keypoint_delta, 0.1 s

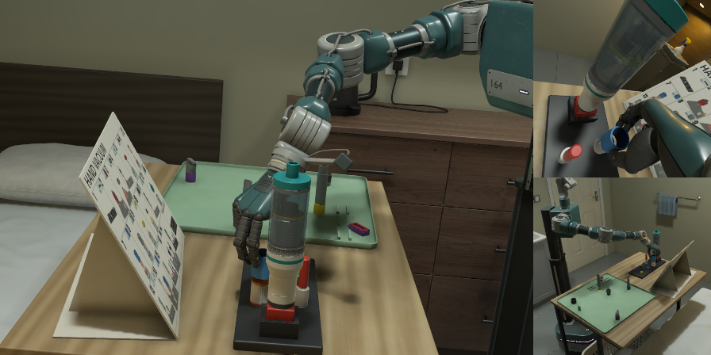R 30 508 1159, 0 100 0, -67 0 -74, 35, tips 15 21 125, 24 71 126, 7 70 125, -10 41 65, -21 39 58. Base. Camera 615, 2 31 95, 100 -7 0

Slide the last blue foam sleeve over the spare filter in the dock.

R501500501496499496502499503t500501499i500500500m500500500r500500500l501500499 B500500500
